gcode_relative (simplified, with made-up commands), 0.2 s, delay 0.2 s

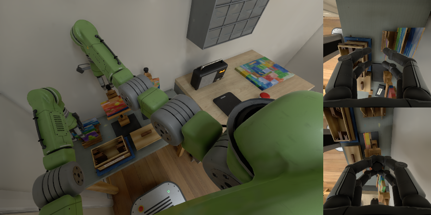R 665 -19 317, -7 0 -100, 100 -1 -7, 0, tips 19 -6 145, 18 4 145, -18 5 146, -18 -5 145. L 552 201 180, -9 1 -100, 99 4 -9, 26, tips 19 20 146, 18 -21 147, -18 -21 147, -18 21 146. Base. Camera 100 -34 804, 52 -28 -81, -47 -88 0

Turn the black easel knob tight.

T1 G91 G1 X0.5 Y0.2 Z0.1 A1.0 B-0.1 C14.8 S16.9
T1 M100 (thumb) -0.2 -1.7 0.6
T1 M100 (index) 0.0 2.3 -0.2
T1 M100 (middle) 0.0 1.1 -0.2
T1 M100 (ring) 0.0 -3.1 0.5
T2 G91 G1 X0.0 Y0.0 Z0.0 A0.0 B0.0 C0.0 S25.6
